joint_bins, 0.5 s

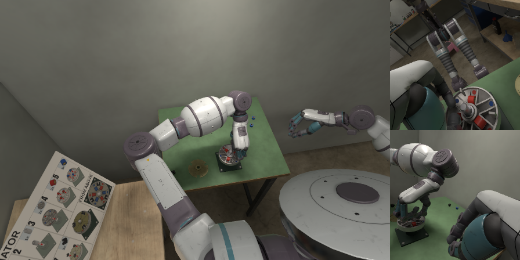R joints 51 76 -21 126 108 -46 -3, 564 -222 185, -8 50 -86, 75 60 28, 0, tips 20 51 152, 30 65 155, 6 64 154. L joints 105 30 -82 101 116 -101 -99, 562 24 85, 0 0 -100, 100 10 0, 3, tips 25 -41 134, 27 -75 135, 9 -54 93. Torso joints 427. Base. Camera 45 285 1029, 58 -8 -81, -13 -99 0

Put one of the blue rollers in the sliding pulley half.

128 128 128 128 128 128 128 0 128 128 128 128 128 128 128 128 128 132 128 128 129 133 127 129 7 128 128 128 128 128 128 128 128 128 129 128 128 128
